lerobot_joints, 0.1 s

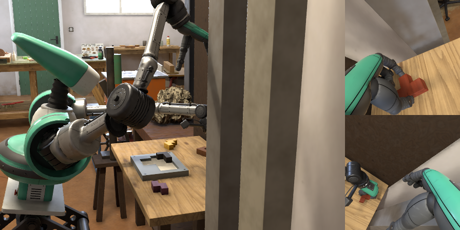R joints 139 43 -65 78 -95 115 -146, 479 -245 434, 0 0 -100, 100 0 0, 96, tips 15 -12 123, 21 106 124, 4 106 125, -13 107 122, -28 104 102. L joints 106 -9 -86 46 103 -60 -22, 577 -212 64, 0 0 -100, -27 96 0, 25, tips 16 -19 124, 18 -74 125, 7 -43 67, -10 -40 59, -21 -40 53. Torso joints 179. Base. Camera 52 -1394 584, 28 93 -24, 96 -29 0
{"right_j1.pos": 139.4, "right_j2.pos": 43.2, "right_j3.pos": -64.7, "right_j4.pos": 78.2, "right_j5.pos": -95.3, "right_j6.pos": 114.9, "right_j7.pos": -146.2, "right_grip.pos": 100, "right_thumb_x.pos": 14.9, "right_thumb_y.pos": -12.0, "right_thumb_z.pos": 123.1, "right_index_x.pos": 21.1, "right_index_y.pos": 105.6, "right_index_z.pos": 124.2, "right_middle_x.pos": 3.9, "right_middle_y.pos": 106.2, "right_middle_z.pos": 125.3, "right_ring_x.pos": -12.6, "right_ring_y.pos": 106.7, "right_ring_z.pos": 121.6, "right_little_x.pos": -28.1, "right_little_y.pos": 104.4, "right_little_z.pos": 102.2, "left_j1.pos": 105.6, "left_j2.pos": -9.4, "left_j3.pos": -86.0, "left_j4.pos": 45.5, "left_j5.pos": 103.4, "left_j6.pos": -60.3, "left_j7.pos": -22.3, "left_grip.pos": 26, "left_thumb_x.pos": 16.0, "left_thumb_y.pos": -19.1, "left_thumb_z.pos": 124.3, "left_index_x.pos": 17.8, "left_index_y.pos": -74.4, "left_index_z.pos": 125.4, "left_middle_x.pos": 6.7, "left_middle_y.pos": -43.5, "left_middle_z.pos": 66.6, "left_ring_x.pos": -9.8, "left_ring_y.pos": -39.9, "left_ring_z.pos": 59.2, "left_little_x.pos": -21.2, "left_little_y.pos": -39.8, "left_little_z.pos": 53.3, "t1.pos": 179.3, "forward.pos": 0.0, "left.pos": 0.0, "turn_left.pos": 0.0}

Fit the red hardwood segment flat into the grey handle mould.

{"right_j1.pos": 139.4, "right_j2.pos": 43.1, "right_j3.pos": -64.7, "right_j4.pos": 78.1, "right_j5.pos": -95.3, "right_j6.pos": 114.9, "right_j7.pos": -146.2, "right_grip.pos": 100, "right_thumb_x.pos": 14.9, "right_thumb_y.pos": -11.9, "right_thumb_z.pos": 123.1, "right_index_x.pos": 21.1, "right_index_y.pos": 105.6, "right_index_z.pos": 124.3, "right_middle_x.pos": 3.9, "right_middle_y.pos": 106.2, "right_middle_z.pos": 125.3, "right_ring_x.pos": -12.6, "right_ring_y.pos": 106.7, "right_ring_z.pos": 121.6, "right_little_x.pos": -28.1, "right_little_y.pos": 104.3, "right_little_z.pos": 102.2, "left_j1.pos": 111.8, "left_j2.pos": 1.9, "left_j3.pos": -90.6, "left_j4.pos": 66.1, "left_j5.pos": 95.8, "left_j6.pos": -57.0, "left_j7.pos": 5.5, "left_grip.pos": 10, "left_thumb_x.pos": 21.4, "left_thumb_y.pos": -57.7, "left_thumb_z.pos": 110.9, "left_index_x.pos": 20.2, "left_index_y.pos": -37.6, "left_index_z.pos": 111.6, "left_middle_x.pos": 6.7, "left_middle_y.pos": -43.4, "left_middle_z.pos": 64.1, "left_ring_x.pos": -9.8, "left_ring_y.pos": -41.0, "left_ring_z.pos": 57.0, "left_little_x.pos": -20.8, "left_little_y.pos": -39.9, "left_little_z.pos": 52.3, "t1.pos": 179.2, "forward.pos": 0.0, "left.pos": 0.0, "turn_left.pos": 0.0}
